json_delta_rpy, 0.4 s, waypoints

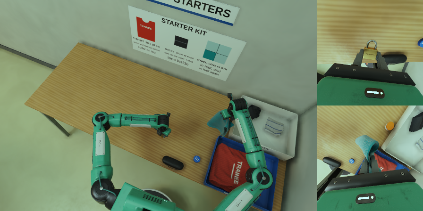R 758 -217 1163, 11 1 -99, 66 -75 7, 8. L 557 132 978, 0 0 -100, -20 -98 0, 39. Base. Camera 77 -16 2303, 45 17 -88, 40 -92 3

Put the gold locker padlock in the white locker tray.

{"right": {"position": {"x": 0.2, "y": -0.2, "z": 0.0}, "rotation": {"roll": 0.0, "pitch": 0.0, "yaw": -0.4}, "grip": 0.04}, "left": {"position": {"x": 85.0, "y": -18.8, "z": 21.5}, "rotation": {"roll": 0.3, "pitch": -0.4, "yaw": -26.4}, "grip": 0.27}}
